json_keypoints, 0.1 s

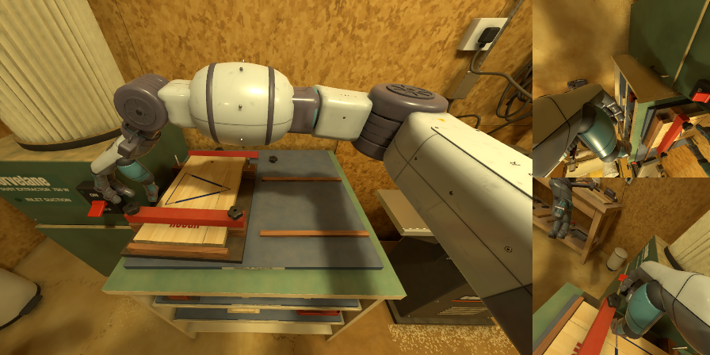R 574 325 932, 0 0 -100, 2 100 0, 57, tips 21 25 153, 30 113 154, 6 92 155. L 297 474 912, 51 -86 0, 0 0 100, 45, tips 21 -25 153, 30 -90 154, 6 -90 155. Base. Head 0 40. Camera 258 0 1257, 77 0 -64, 0 -100 0
{"right": {"points": [573.9, 325.3, 1052.2, 573.4, 286.6, 932.2, 575.1, 363.9, 932.2], "thumb": [21.3, 24.5, 153.1], "index": [30.0, 112.8, 154.2], "middle": [6.0, 91.7, 154.6]}, "left": {"points": [235.4, 576.7, 912.2, 296.6, 473.5, 944.8, 296.8, 473.6, 879.5], "thumb": [21.5, -24.8, 152.7], "index": [30.0, -90.4, 154.4], "middle": [6.2, -90.5, 154.9]}, "base": [0.0, 0.0, 0.000], "head": [-0.001, 0.699]}

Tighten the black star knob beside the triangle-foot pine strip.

{"right": {"points": [562.9, 337.3, 1071.2, 561.8, 299.1, 951.2, 564.8, 375.4, 951.2], "thumb": [21.1, 25.4, 153.5], "index": [30.0, 109.8, 154.2], "middle": [6.1, 91.7, 154.6]}, "left": {"points": [235.3, 576.8, 912.2, 296.5, 473.6, 944.7, 296.6, 473.7, 879.5], "index": [30.1, -90.9, 154.7], "middle": [6.2, -90.8, 154.4]}, "base": [0.0, 0.1, 0.000], "head": [-0.002, 0.699]}
